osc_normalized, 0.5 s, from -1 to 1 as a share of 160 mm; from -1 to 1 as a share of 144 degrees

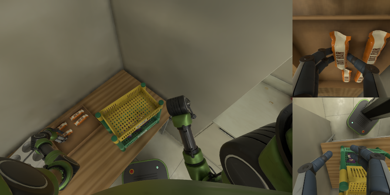R 366 -223 318, -1 -1 -100, -64 77 0, 44, tips 0 -31 146, 12 30 146, -12 30 147. L 435 555 39, 14 -21 -97, 83 56 0, 26, tips 0 20 146, 12 -26 147, -12 -22 147. Base. Camera 100 -7 1021, 50 -7 -86, -14 -99 0

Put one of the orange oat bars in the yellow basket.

[-0.002, -0.002, 0.000, 0.000, 0.000, 0.000, 0.30, 0.000, 0.000, 0.000, 0.000, 0.000, 0.000, 0.000, 0.000, 0.000, -0.003, -0.002, 0.113, 0.000, 0.000, 0.000, 0.82, 0.000, 0.000, 0.000, 0.000, 0.000, 0.000, 0.000, 0.000, 0.000, 0.000, 0.000, 0.000]
